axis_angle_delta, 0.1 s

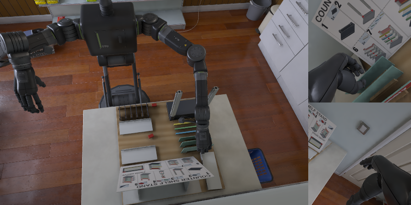R 472 -281 1278, 0 0 -100, 100 0 0, 96, tips 15 -12 123, 21 106 124, 4 106 125, -13 107 122, -28 104 102. L 668 410 936, 3 17 -99, -99 13 0, 15, tips 15 -32 124, 21 -62 125, 4 -62 126, -13 -63 122, -27 -65 109. Base. Camera 930 76 1981, -47 11 -88, 15 99 4

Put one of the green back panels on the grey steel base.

right position: 0.0 0.0 0.0; rotation: -0.39 -0.92 -0.04 0.1
left position: 0.0 0.1 -1.6; rotation: 0.67 -0.20 0.72 0.7; gripper: 1.5; thumb: 0.0 0.0 0.0; index: 0.0 0.0 0.0; middle: 0.0 0.0 -0.1; ring: 0.0 0.0 0.0
base: 0.0 0.0 0.0
